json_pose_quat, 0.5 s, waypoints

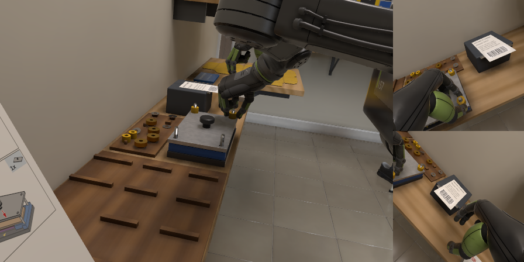R 384 -365 113, 0 0 -100, 97 26 0, 43, tips 15 18 125, 24 75 126, 6 76 125, -10 40 66, -22 39 60. L 389 -144 59, 1 -33 -94, -100 1 -2, 6, tips 16 -31 124, 15 -60 126, 6 -44 66, -10 -42 58, -21 -41 53. Base. Camera 330 717 327, 15 -92 -35, -98 -20 10
{"right": {"position": [0.384, -0.365, 0.113], "rotation": [0.001, 0.610, 0.792, -0.001], "gripper": 0.043, "thumb": [0.015, 0.018, 0.125], "index": [0.024, 0.075, 0.126], "middle": [0.006, 0.076, 0.125], "ring": [-0.010, 0.040, 0.066], "little": [-0.022, 0.039, 0.060]}, "left": {"position": [0.389, -0.144, 0.059], "rotation": [0.115, 0.692, -0.702, 0.124], "gripper": 0.006, "thumb": [0.016, -0.031, 0.124], "index": [0.015, -0.060, 0.126], "middle": [0.006, -0.044, 0.066], "ring": [-0.010, -0.042, 0.058], "little": [-0.021, -0.041, 0.053]}, "base": [0.000, 0.000, 0.000]}

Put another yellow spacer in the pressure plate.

{"right": {"index": [0.024, 0.076, 0.125], "little": [-0.021, 0.039, 0.060]}, "left": {"position": [0.389, -0.145, 0.059], "gripper": 0.015, "thumb": [0.015, -0.026, 0.124], "index": [0.015, -0.067, 0.126], "middle": [0.006, -0.044, 0.067], "little": [-0.021, -0.041, 0.054]}}
